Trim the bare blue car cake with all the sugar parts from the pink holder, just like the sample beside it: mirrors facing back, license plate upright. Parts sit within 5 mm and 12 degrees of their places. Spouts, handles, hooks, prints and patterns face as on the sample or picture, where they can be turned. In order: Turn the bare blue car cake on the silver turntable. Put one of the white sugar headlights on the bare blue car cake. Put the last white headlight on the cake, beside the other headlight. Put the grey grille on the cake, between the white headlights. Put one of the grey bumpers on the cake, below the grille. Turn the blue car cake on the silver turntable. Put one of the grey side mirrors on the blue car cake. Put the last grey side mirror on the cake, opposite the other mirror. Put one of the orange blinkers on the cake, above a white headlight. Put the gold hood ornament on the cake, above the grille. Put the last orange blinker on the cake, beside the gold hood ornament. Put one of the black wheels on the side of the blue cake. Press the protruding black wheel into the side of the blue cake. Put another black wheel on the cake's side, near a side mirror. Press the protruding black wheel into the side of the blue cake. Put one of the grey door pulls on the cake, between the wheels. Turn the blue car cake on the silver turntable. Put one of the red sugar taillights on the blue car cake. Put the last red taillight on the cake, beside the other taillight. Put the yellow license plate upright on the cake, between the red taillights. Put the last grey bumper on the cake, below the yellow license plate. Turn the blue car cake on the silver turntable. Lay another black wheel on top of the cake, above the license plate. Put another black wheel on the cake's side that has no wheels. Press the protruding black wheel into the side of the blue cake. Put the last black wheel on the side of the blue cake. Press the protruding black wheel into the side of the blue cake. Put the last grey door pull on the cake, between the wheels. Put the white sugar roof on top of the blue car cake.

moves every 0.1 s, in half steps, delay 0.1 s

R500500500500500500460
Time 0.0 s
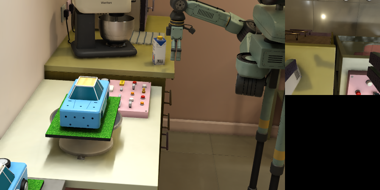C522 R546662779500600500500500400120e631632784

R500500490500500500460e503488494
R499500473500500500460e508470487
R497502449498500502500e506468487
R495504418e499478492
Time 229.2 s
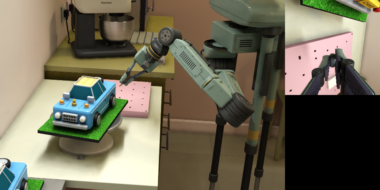C522 R495657675431571514429430507010e597666624

R518486391503504537500e587624545
R518488389505504538500e567622555
R518492393506504536500e544612559
R517494395506502536500e524600559
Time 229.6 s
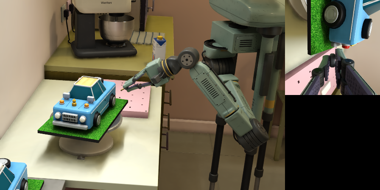C522 R499654651414548518452412505010e611692635

R518496393505502538500e508588558
R514500391505504538500e493576550
R503502393503504537500e479558539
R476504408505502538500e462546528
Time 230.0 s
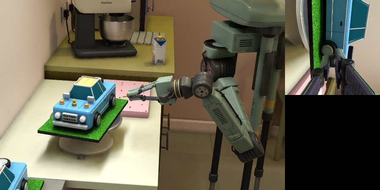C522 R502654625404518523483402502010e610709646

R453506432506502536500e452536518
R447506466503500527500
R456502494501500516500
R477498506
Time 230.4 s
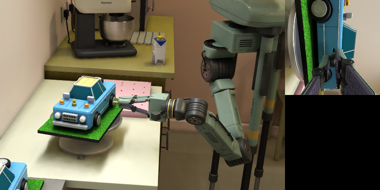C522 R493655618403501524499400500010e601715649

hold
R500500502500500500500
hold
R498500502
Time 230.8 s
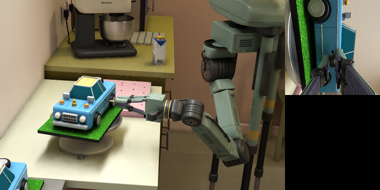C522 R492655619403500524500400500010e601715649

R489500502
R481500505
R479500504
R481500505
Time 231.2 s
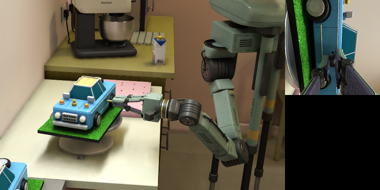C522 R489655619403500524500400500010e599715649

R483502503
R483504503
R479506504
R475508505
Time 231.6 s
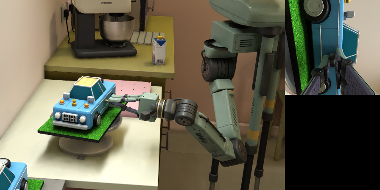C522 R486655620403499524501400500010e597715648

R473508505
R475506505
R479506504
hold
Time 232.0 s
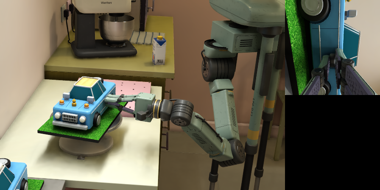C522 R483655620403499524501400500010e596715648

hold
R493502503
R498498502500500498510
R498496502500500498508
R498496502500500500500e505494495
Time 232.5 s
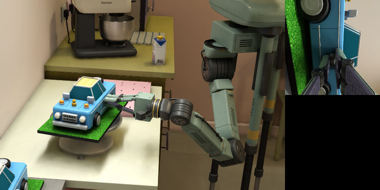C522 R482655621403500524500400500015e596714647

hold
R502502500
R517502497498502500500
R534500494496504497540
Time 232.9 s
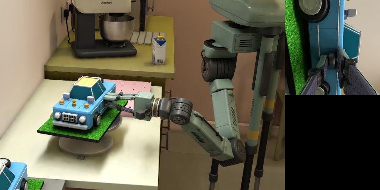C522 R484655621403500525500400500018e597714647

R556494496488508490540
R569488511479516484540e539464477
R558484539475520481540e536456472
R536482570475522481540e526454470
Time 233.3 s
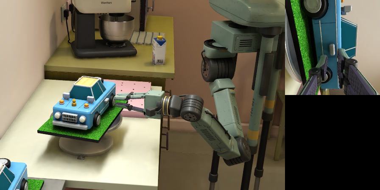C522 R496653622406511532492401511018e604708644

R510488587473522479540
R495494593473522479540
R485500591473520479540e486450465
R479504590475520481536e482444464
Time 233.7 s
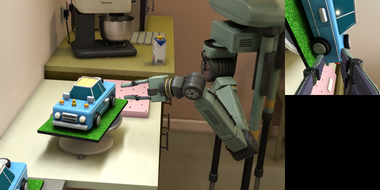C522 R497651641415532541481407533039e604698636

R477506591473522481500e472438462
R475508589473522481500e460436462
R474510587475520479500e454434465
R474512587475522481500e445428469
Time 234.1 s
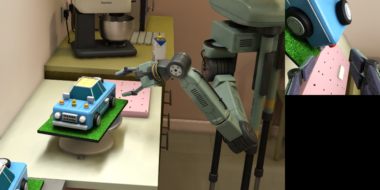C522 R491653663431556545473422556071e596683628

R474514585475522481500e440428475
R474514585475520481500e428424481
R472514586475520481500e419418487
R472516586475520481500
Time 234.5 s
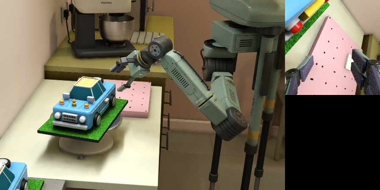C522 R485656682447574542473439574071e581666624

R472518586473520481500
R474518585473520481500
R475518583475520481500e399426528
R475520581475520481500e399430538
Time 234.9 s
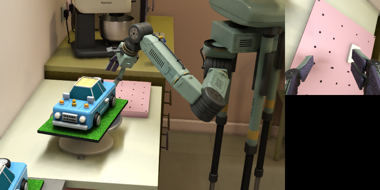C522 R479659698464587534477457587071e558649627

R475522581475520481500e399432551
R475524583475520481500
R474526585475520481500
R477528581475520481500
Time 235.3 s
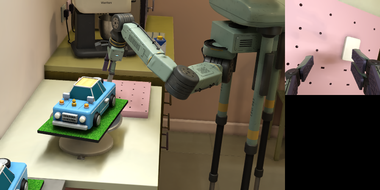C522 R473665717483596520487478597071e534636641

R480532576475520481500e415464584
R483534568477518483500
R489532547484514489500
R496528524489508494500
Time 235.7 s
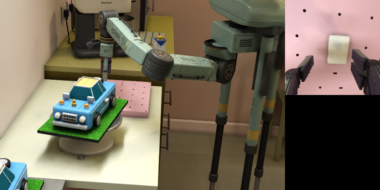C522 R469672732498600503499497600071e518631658

R499516508494504497500
hold
hold
hold
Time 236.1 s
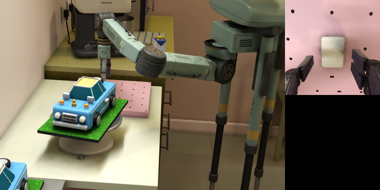C522 R469675734501600500502500600071e516631660

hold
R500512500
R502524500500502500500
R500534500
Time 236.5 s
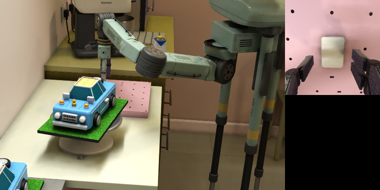C522 R469677734501600500502500600071e516633659

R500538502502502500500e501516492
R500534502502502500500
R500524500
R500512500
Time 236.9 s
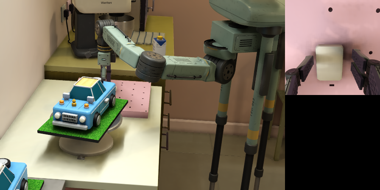C522 R469683734500600500504500600071e516636659

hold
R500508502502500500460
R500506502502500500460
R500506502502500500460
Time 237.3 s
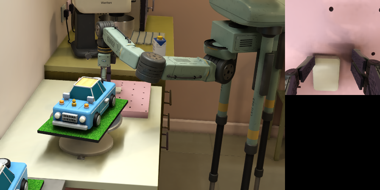C522 R469684734500600500504500600068e516636658

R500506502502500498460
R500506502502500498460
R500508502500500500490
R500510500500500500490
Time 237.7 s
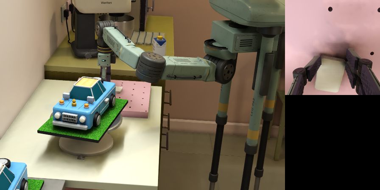C522 R469683735500600500504500600047e516636659

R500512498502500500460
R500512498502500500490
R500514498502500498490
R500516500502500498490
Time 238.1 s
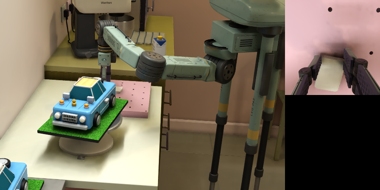C522 R469683734500600500504500600038e516636659

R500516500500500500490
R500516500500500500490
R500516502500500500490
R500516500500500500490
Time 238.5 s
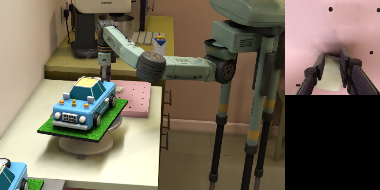C522 R469683734500600500503500600022e516636658

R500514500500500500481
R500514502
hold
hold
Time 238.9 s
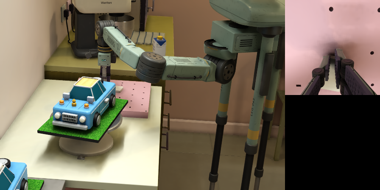C522 R469683734500600500503500600000e516636658

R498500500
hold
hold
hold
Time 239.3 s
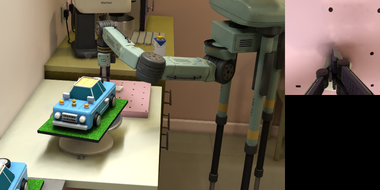C522 R469683734500600500503500600000e516636658

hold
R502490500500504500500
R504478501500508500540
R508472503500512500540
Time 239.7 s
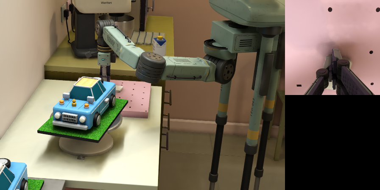C522 R469680734500600500508500600000e516635659

R515472507500516500540
R523480510500518500540
R526486511498518500540
R528492511498514500540e502490500
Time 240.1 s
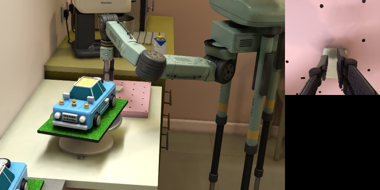C522 R474676737500600500521500598030e516634659

R524498511500510500540e502492500
R513500506500506500536
R504500503
hold
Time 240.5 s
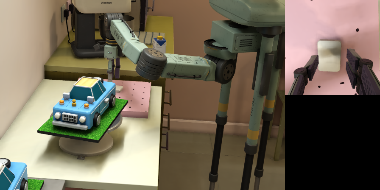C522 R477676738500600499524501597066e516633659

hold
R503510496
R506520491502502498500
R508530489
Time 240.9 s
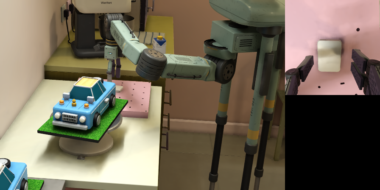C522 R478679737501600500525499597071e517634658

R508534489
R503530492
R500524498
R500512500
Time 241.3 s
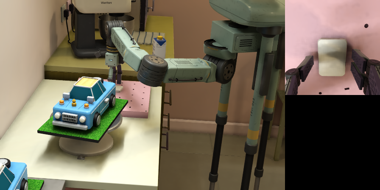C522 R478684735501600500525499597071e518639655

hold
hold
R500500500500502500478
hold
R500500500500500500500
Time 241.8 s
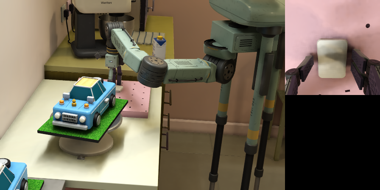C522 R479685735501600500526499597066e518639655

hold
hold
hold
hold
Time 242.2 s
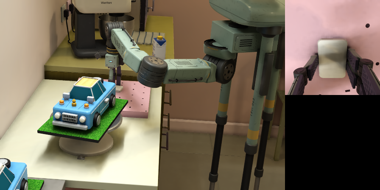C522 R479685735501600500526499597052e518639655

hold
R498486498500496500500e504484499
R498468491500490500500
R495446473500482500500e518464489
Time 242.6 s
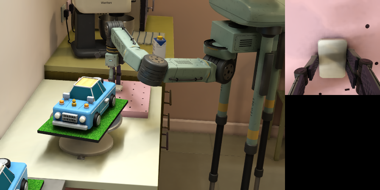C522 R478681735500600500522499598052e519636655

R495430452500472500500e539436479
R491424437500466500500e550430473
R489426429500464500500e548450472
R486432420500464498500e546464474
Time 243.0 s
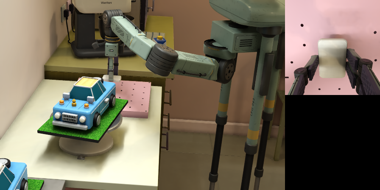C522 R477666722500600501498499600052e528624650

R487434416500464498500
R487436414498462500500
R487442416498464500500e540472483
R487446414498464500500e539472485
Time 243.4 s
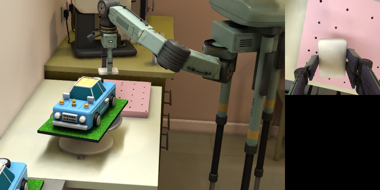C522 R474652703501600501471499596052e537618645

R486448410498464500500e537476488
R484452408500464500500e534478490
R485454406500464500500e528480493
R487458406498464500500e523482496
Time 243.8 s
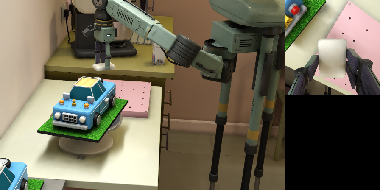C522 R471639680501600502443499582052e545613643

R485460404498464500500e518482499
R484464401498464500500e514484503
R484468401498464500500e507486505
R486470402498464502500e503488507
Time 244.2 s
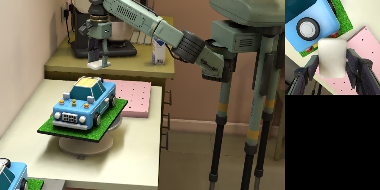C522 R467632659501600502422499563052e547610643

R484472399498464502500e496488511
R484478399498464500500e487488516
R482486399498464500500e480488521
R483494403498466502500e474492520
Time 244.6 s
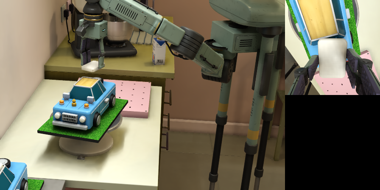C522 R464627636500600502408499539052e545607646

R484504410498468502500e470500521
R487514437498476500500e475508514
R492520466498486500500
R496516487498494500500
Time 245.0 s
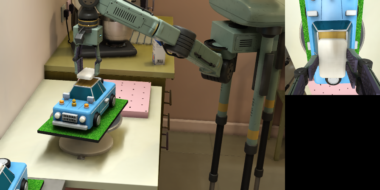C522 R463630624500600502403500524052e540608649

R498506498
hold
hold
R498508500
R498516500
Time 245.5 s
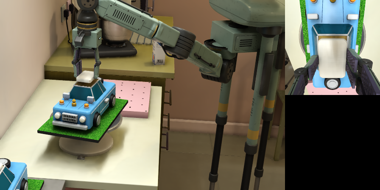C522 R462631624500600501403500524052e540609648

R500518500
R500514500
hold
hold
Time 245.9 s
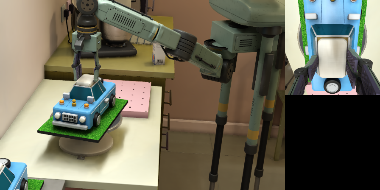C522 R462634624500600501403500524052e541611647

hold
R500500502500500500510
R500500500500500500508
R500500500
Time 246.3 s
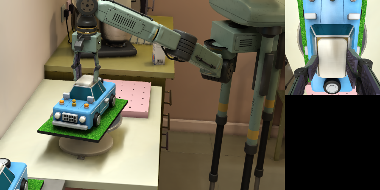C522 R462634624500600502403500524055e541611647

hold
R500494500
R500480500
R514472515500500502540
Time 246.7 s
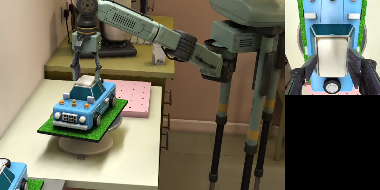C522 R462632624500600502403500524060e540610648

R536472537500500500540
R555480557498500500540e573480469
R562494572500500500540e581482468
R562502583502500498540e576488473
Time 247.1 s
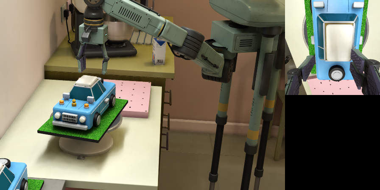C522 R470628634499600500403499524075e554606642

R556502584502500498500e558490482
R553498587e549488489
R550496593e542488495
R546494590e530486502
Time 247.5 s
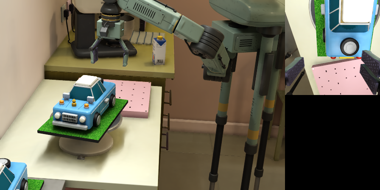C522 R484628655499600500403499524111e565603640

R546492592e517498497
R546488592e503506494
R544488592
R543488587
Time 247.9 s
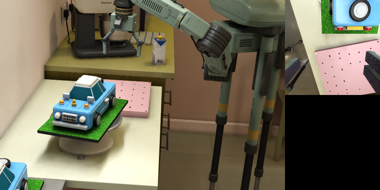C522 R492626672499600500403499524111e568602640

R543488585e497492508
R540490572e486504501
R526494546
R514498525
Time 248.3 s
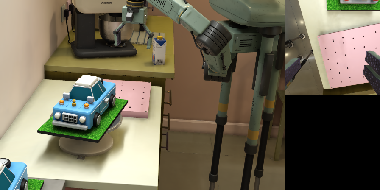C522 R501624689499600501403499524111e567602640

hold
R502500502
hold
hold
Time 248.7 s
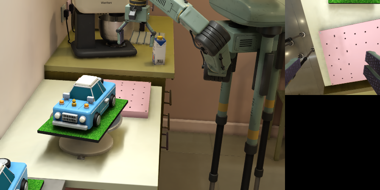C522 R502624691500600501403500524111e567601641

hold
hold
hold
hold
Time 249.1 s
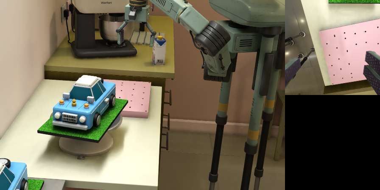C522 R502624691500600501403500524111e567601641

hold
hold
hold
hold
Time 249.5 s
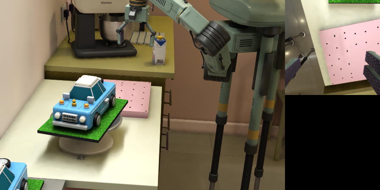C522 R502624691500600501403500524111e567601641

done
